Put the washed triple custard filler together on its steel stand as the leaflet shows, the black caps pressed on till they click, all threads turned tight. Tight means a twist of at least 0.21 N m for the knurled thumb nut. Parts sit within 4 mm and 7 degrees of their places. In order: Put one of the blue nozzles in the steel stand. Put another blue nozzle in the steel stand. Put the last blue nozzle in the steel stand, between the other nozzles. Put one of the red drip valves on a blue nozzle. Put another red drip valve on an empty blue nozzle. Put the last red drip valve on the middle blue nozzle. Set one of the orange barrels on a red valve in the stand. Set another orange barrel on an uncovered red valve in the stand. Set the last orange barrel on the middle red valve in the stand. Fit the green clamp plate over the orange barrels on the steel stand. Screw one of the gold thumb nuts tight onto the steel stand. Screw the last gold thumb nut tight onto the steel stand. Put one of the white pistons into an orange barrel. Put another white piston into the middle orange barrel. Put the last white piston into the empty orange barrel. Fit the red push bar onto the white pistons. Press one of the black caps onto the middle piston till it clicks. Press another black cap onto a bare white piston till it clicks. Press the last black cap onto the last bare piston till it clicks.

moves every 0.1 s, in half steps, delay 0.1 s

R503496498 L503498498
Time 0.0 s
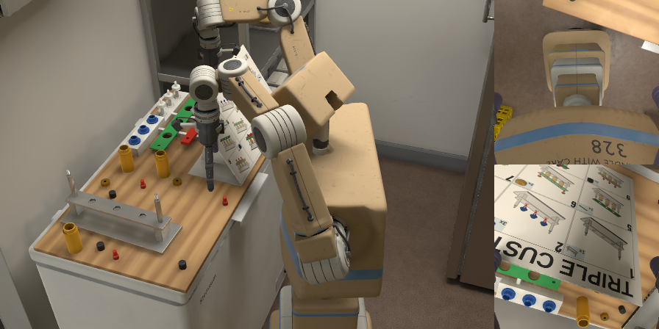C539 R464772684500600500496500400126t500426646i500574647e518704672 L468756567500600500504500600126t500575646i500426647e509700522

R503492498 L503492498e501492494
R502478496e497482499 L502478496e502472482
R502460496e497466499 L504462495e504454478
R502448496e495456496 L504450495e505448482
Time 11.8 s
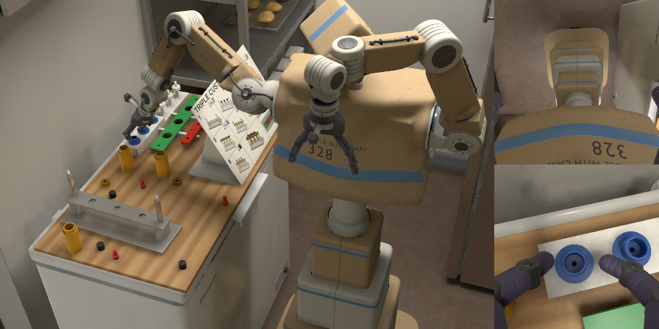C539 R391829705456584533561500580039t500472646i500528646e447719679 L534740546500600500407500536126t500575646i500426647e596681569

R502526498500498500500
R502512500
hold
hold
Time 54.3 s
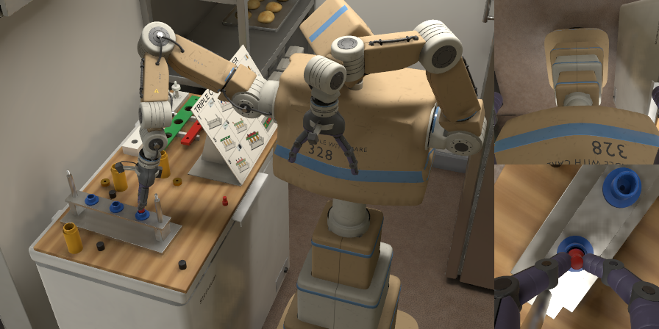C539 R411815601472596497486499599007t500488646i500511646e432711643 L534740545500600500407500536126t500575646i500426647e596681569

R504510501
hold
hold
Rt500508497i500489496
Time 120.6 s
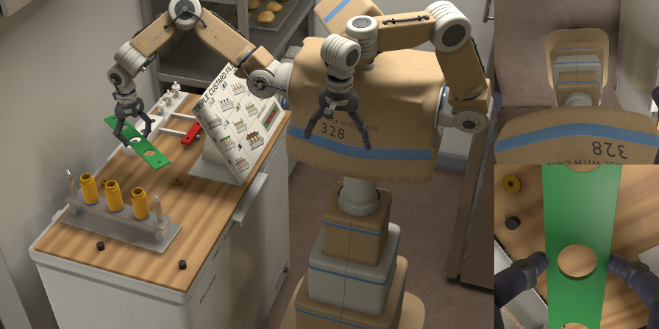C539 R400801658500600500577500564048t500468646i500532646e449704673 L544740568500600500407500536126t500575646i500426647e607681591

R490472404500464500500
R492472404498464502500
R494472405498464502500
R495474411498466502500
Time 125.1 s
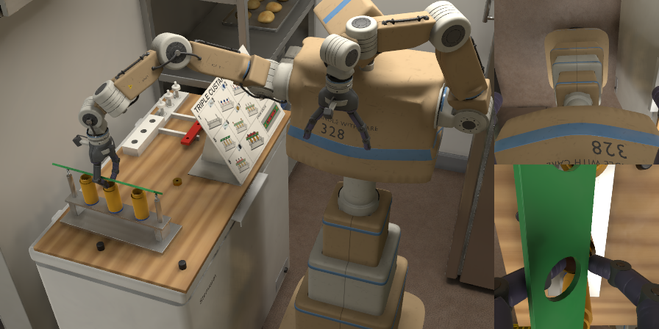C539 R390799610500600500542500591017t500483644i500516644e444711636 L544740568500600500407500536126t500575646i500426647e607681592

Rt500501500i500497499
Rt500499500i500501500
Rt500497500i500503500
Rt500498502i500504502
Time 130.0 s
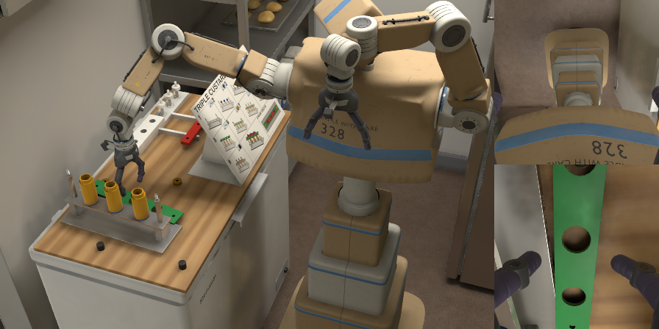C539 R398827633498600496551504586061t500461646i500538647e437722662 L544740568500600500407500536126t500575646i500426647e607681592

hold
R503496503
hold
hold
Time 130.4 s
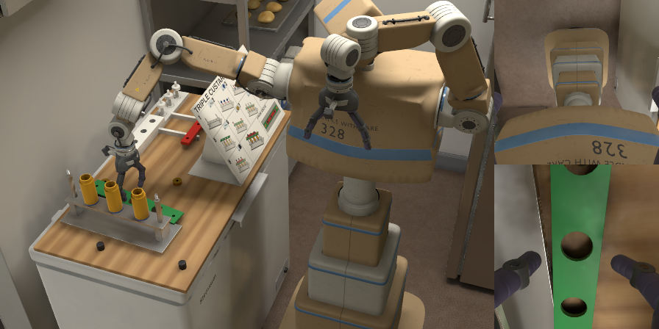C539 R398829634498600496551505586061t500461646i500538647e437723662 L544740568500600500407500536126t500575646i500426647e607681592

R502510498
R502524498
R502532500
R502532500
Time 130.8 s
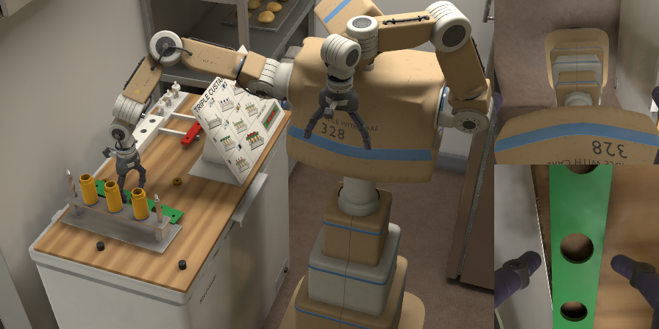C539 R398833633498600496551505586061t500461646i500538647e435726661 L544740568500600500407500536126t500575646i500426647e607681592

R502528498
R504518501
R503508503
hold
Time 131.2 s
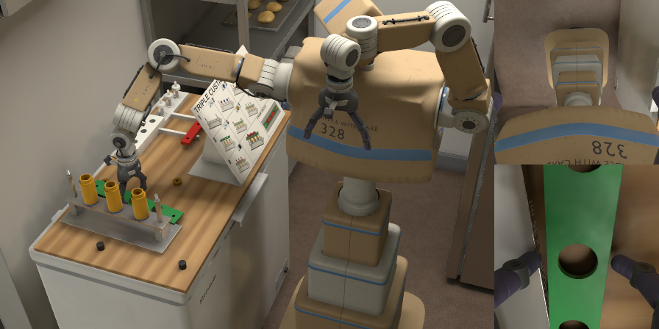C539 R398838633497600495551505586060t500461646i500538647e434729661 L544740568500600500407500536126t500575646i500426647e607681592

hold
hold
R505502505505502497500t500505501i500495500
R507500508507502495500
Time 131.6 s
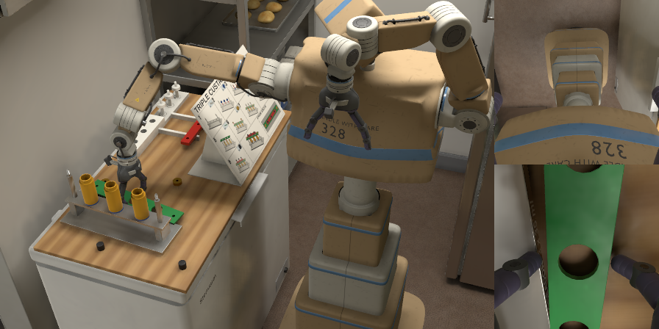C539 R398838633497600495551506586060t500462645i500538647e434729660 L544740568500600500407500536126t500575646i500426647e607681592

Ri500495500
Rt500505500i500495500
Ri500495500
Ri500495500
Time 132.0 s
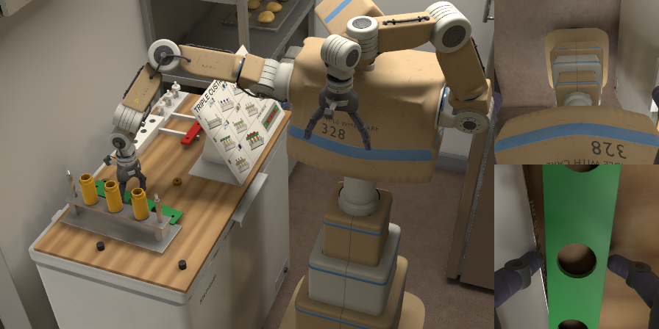C539 R398838632498600496551504586054t500462646i500533647e434729660 L544740568500600500407500536126t500575646i500426647e607681592

Ri500495500
Ri500499500
Rt500504500i500494499
Rt500513498i500482495
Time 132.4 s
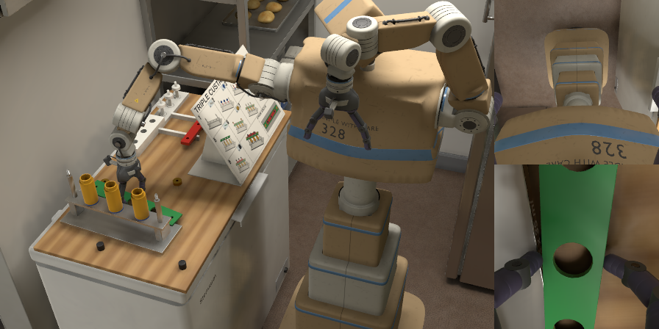C539 R398838632498600496551504586052t500462646i500530647e434729660 L544740568500600500407500536126t500575646i500426647e607681592

Rt500522495i500471490
Rt500525493i500469488
Rt500526493
Rt500525494
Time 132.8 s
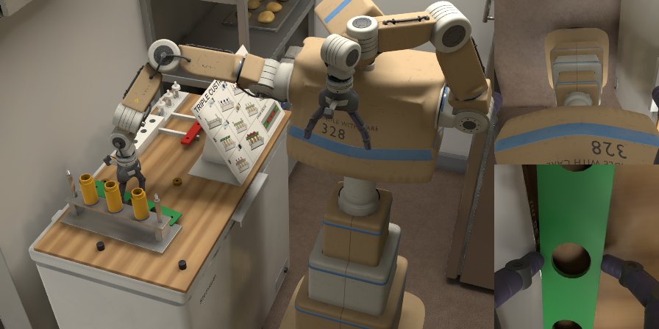C539 R398838633498600496551504586047t500464645i500527646e434729660 L544740568500600500407500536126t500575646i500426647e607681592

Rt500518496i500477492
R505498505t500506499i500492498
R503494503504502499500t500499500i500501500
R503492503t500497500i500503500
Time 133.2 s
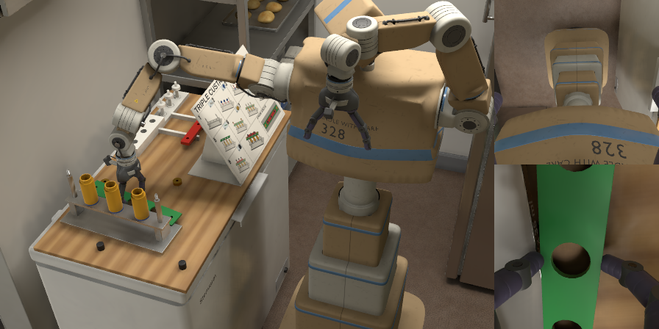C539 R398838633498600497552503586049t500463645i500528646e434729659 L544740568500600500407500536126t500575646i500426647e607681592

R503494503t500495500i500505500
Rt500495500i500510500
hold
R505494503t500501501i500506501
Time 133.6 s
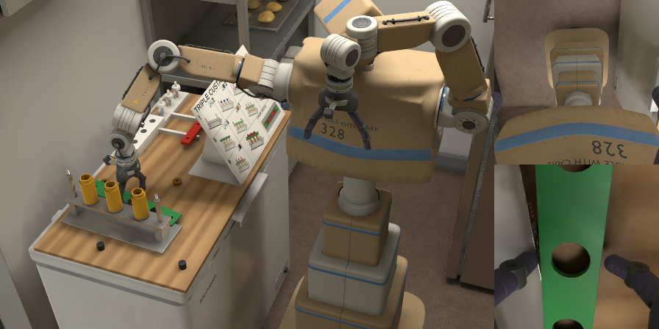C539 R398838633499600498552502585062t500457645i500536646e434729658 L544740568500600500407500536126t500575646i500426647e607681592

R505496505t500504500i500502500
R507496508t500504500
R507496508t500503500
R507496506
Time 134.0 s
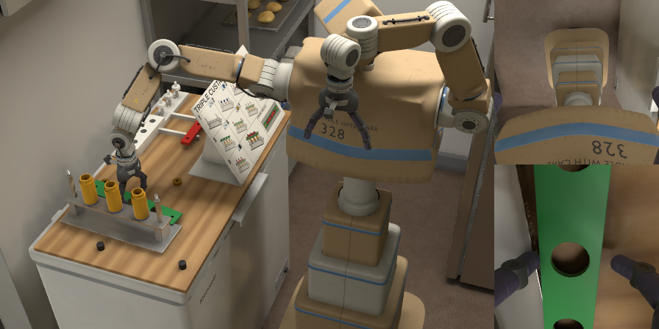C539 R398837634499600498552502585061t500460646i500538646e435729659 L544740568500600500407500536126t500575646i500426647e607681592

R507498506
R507498506
R505500505
R503502505
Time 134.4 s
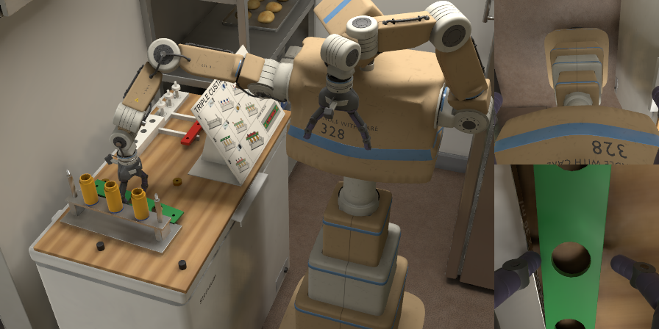C539 R399838634498600498552502585060t500461646i500538646e435728660 L544740568500600500407500536126t500575646i500426647e607681592

R503504505
Rt500502500
Rt500502501
hold
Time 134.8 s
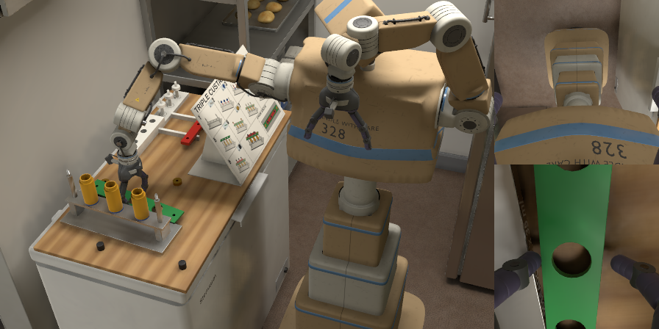C539 R399838634498600497552503586060t500462646i500538646e435729660 L544740568500600500407500536126t500575646i500426647e607681592

hold
R502494502
R495488503504498499500
R477488511507496504500t500501500
R463490521509498508500
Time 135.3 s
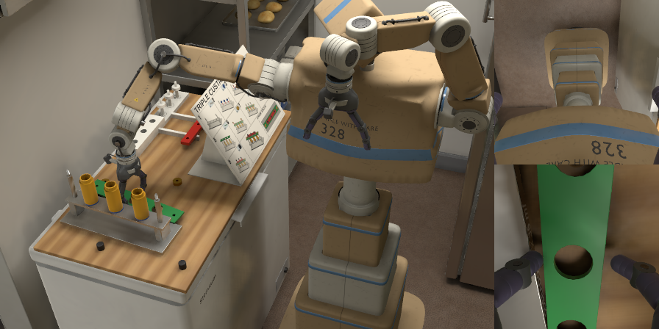C539 R396837635498600500551502586059t500463647i500538646e435728659 L544740568500600500407500536126t500575646i500426647e607681592

R455492529510500512500t500499499
R452494531510500512500
R452496531510500512500t500499500
R457498530508500512500
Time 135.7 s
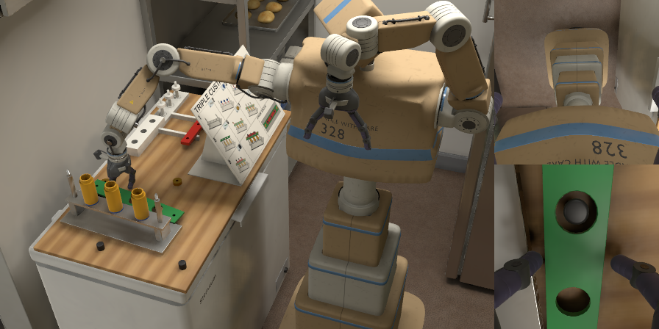C539 R386837641490599506550500586060t500462646i500538646e434730655 L544740568500600500407500536126t500575646i500426647e607681592

R462500527506500511500
R466500523506500511500
R471498520506500511500
R473498521504500509500
